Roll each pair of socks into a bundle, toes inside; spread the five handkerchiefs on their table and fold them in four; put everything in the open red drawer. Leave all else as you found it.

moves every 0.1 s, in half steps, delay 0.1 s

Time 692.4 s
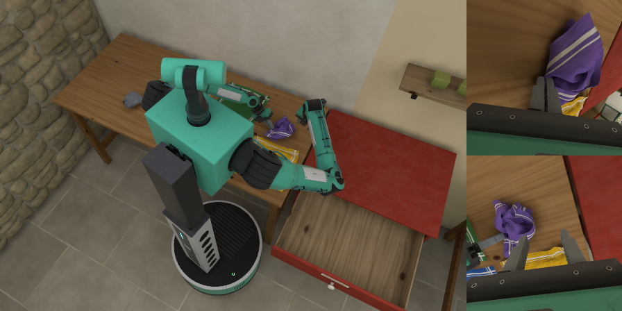C559 R581864514497597524579517441050e589819408 L542899535555579472570438464002e430811546

R503492496492516520500 L505464493
R504494494493516522500 L504462491
R502492495493516522500 L503460492
R504492494492518520503 L504460494e503478514
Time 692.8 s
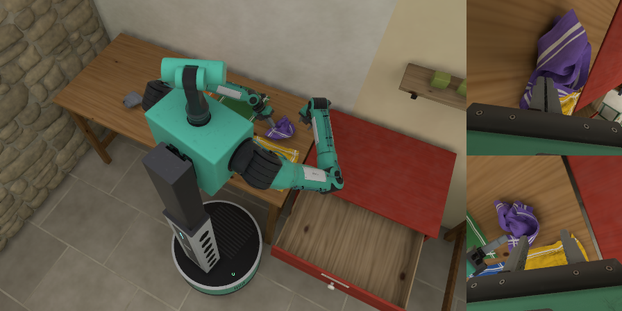C559 R582863514486597521568525431050e588819409 L543892534555579472570438464002e429808548

R503492496494518519500 L503458496502500499500
R504494495494516519500 L503456496503500496500
R504492495492516520500 L503456496503500496500
R503490496492516520500 L503456496503500496500
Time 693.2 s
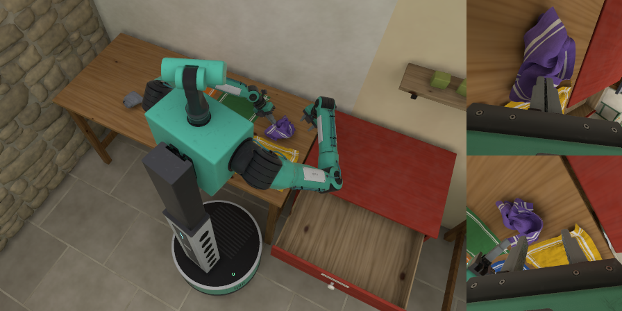C559 R583862513473595518555530422053e587819410 L544883533556578473569438463002e428803551

R504492498492516520500 L504454498504500494500
R504492498495516521500 L504452498504500494500
R503492496495516521500 L503452496503500496500
R504492494492516520500 L503452496503500496500e499476512
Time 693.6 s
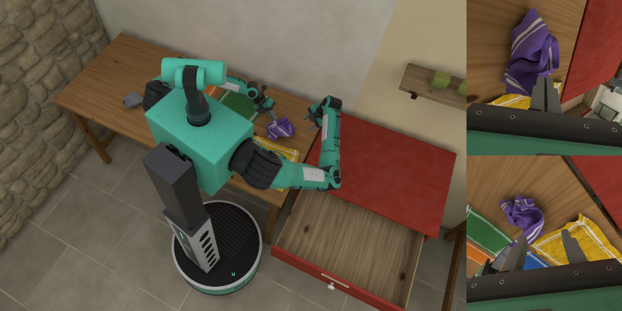C559 R584860513461590517539533414053e587819412 L545874533559577475567436462002e425800553

R504490495492516520500 L503450496504502495500
R504490498494516519503 L501450497504502495500
R504492498494516519500 L502448499503500496500
R504492498492516520500 L502448499503500496500
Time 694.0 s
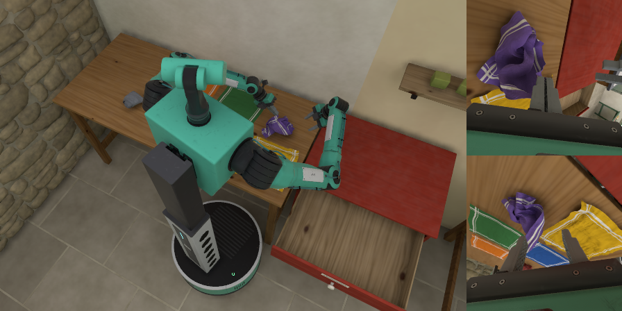C559 R585859512450585518523533409056e586820413 L546863533561576476565436460002e424794556

R504492498492518520500 L504448498504500495500
R505490497494518519500 L504446498504502494500
R505490497494516519500 L502444499502502495500
R505490497493516522500 L502444499503500496500e498474510
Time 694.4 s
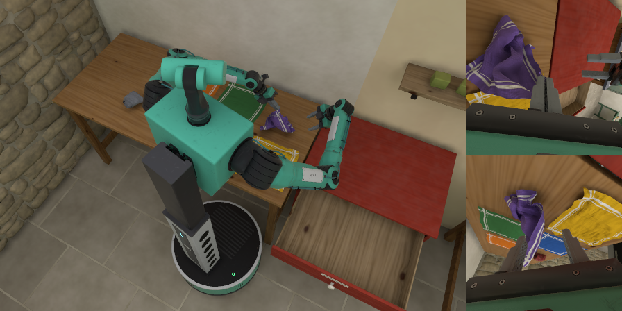C559 R586857512440577521506530405056e585820413 L547852533563574478563435458002e422791558

R504490498493516522500 L502444499504500495500e501472511
R504490498494516519500 L502444499504500495500
R504490498494516519500 L502442499503500496500
R505490497492516520500 L502440499503502496500
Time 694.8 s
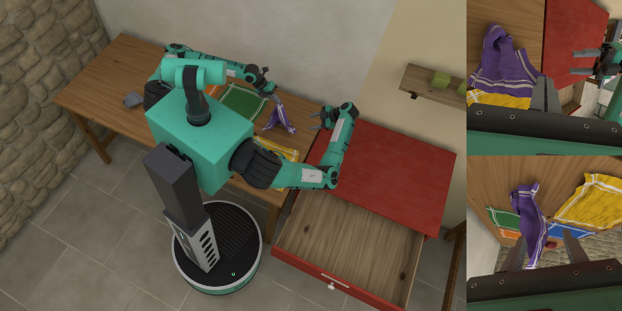C559 R587855512432569524492526404056e584821414 L548841533565573480561434456002e421785560

R505492497492516520500 L503438501504502494500
R506490499494516519503 L503438501504500494500
R504490500494516519500 L501436502503500496500
R504490498493516522500 L501436502503500496500e502470508
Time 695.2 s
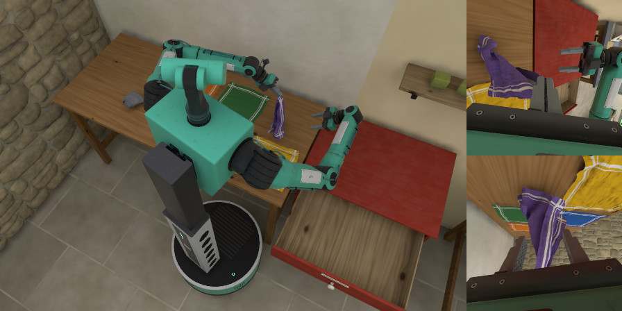C559 R589854512425559530475517405057e583822414 L549827534568571481558433454002e420781561

R505490497493518522500 L503436501504500495500e502470508
R508490498494518519500 L501434502504500495500e505472506
R506490499494516519500 L501432502504502495500e501474506
R506490499494514519500 L501436502504502495500e503474505
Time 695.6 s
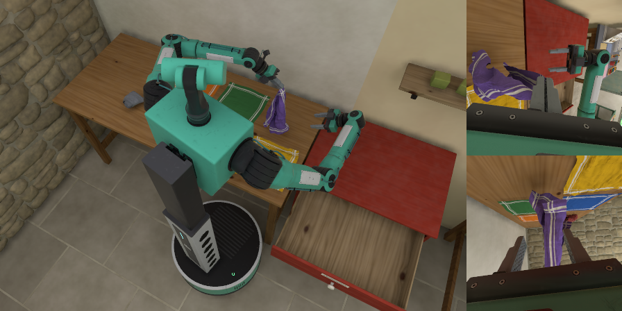C559 R591852512421548537461507408059e582823413 L549813535570570483556432453002e420774563

R502494499495510512500 L500460500501500497500
R499496498 L500484500
hold
hold
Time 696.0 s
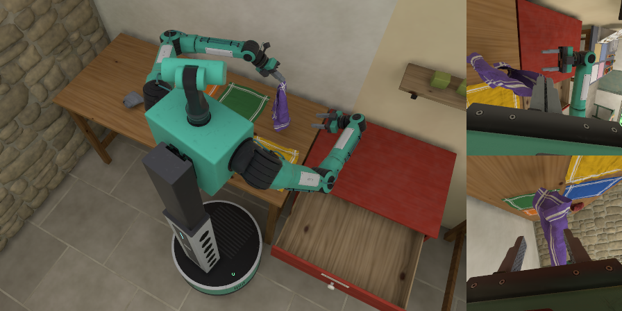C559 R592851512419542542454500411059e581824413 L550804535571568484555432452002e420770564

R499498498
hold
hold
hold
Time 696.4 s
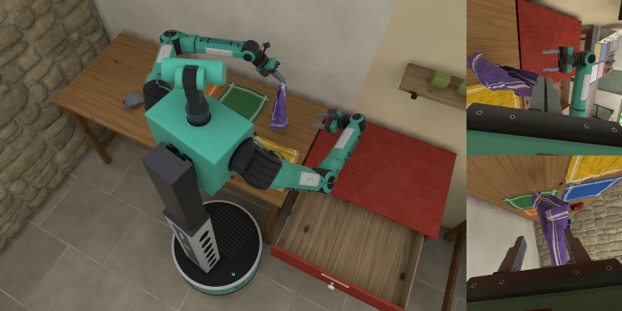C559 R592851513420542542454500411059e581824413 L550804535571568484555432452002e420770564

hold
hold
hold
hold
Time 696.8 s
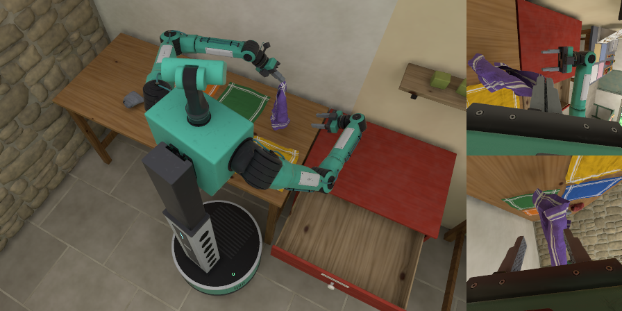C559 R592851512420542542454500411059e581824413 L550804535571568484555432452002e420770564

hold
hold
hold
hold
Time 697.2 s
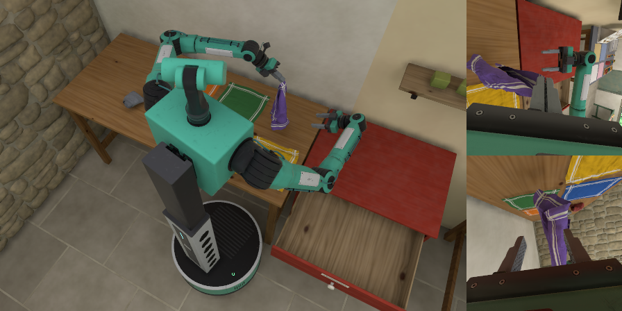C559 R592851512420542542454500411059e581824413 L550804535571568484555432452002e420770564

hold
hold
hold
hold
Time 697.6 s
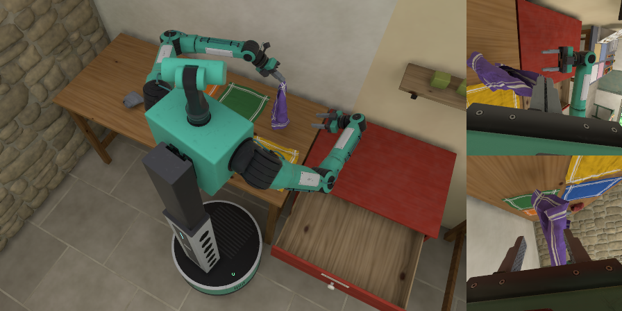C559 R592851512420542542454500411059e581824413 L550804535571568484555432452002e420770564

hold
hold
hold
hold
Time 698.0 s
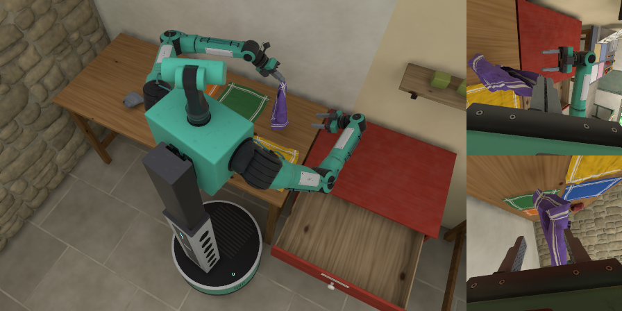C559 R592851512420542542454500411059e581824413 L550804535571568484555432452002e420770564

hold
hold
hold
hold
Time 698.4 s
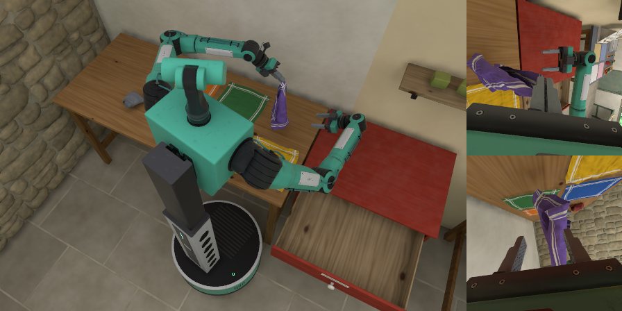C559 R592851512420542542454500411059e581824413 L550804535571568484555432452002e420770564

hold
hold
hold
hold
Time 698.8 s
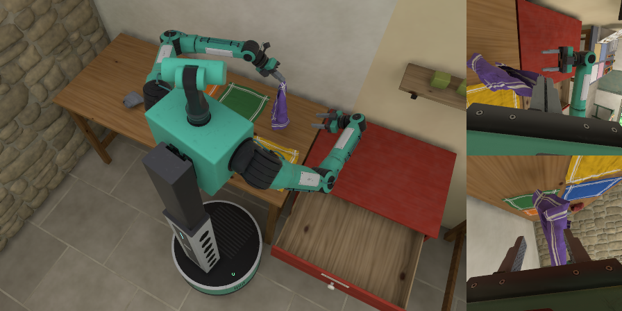C559 R592851512420542542454500411059e581824413 L550804535571568484555432452002e420770564

hold
hold
hold
hold
hold
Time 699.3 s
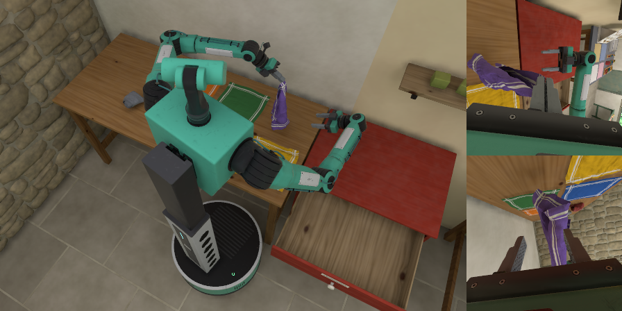C559 R592851512420542542454500411059e581824413 L550804535571568484555432452002e420770564

hold
hold
hold
hold
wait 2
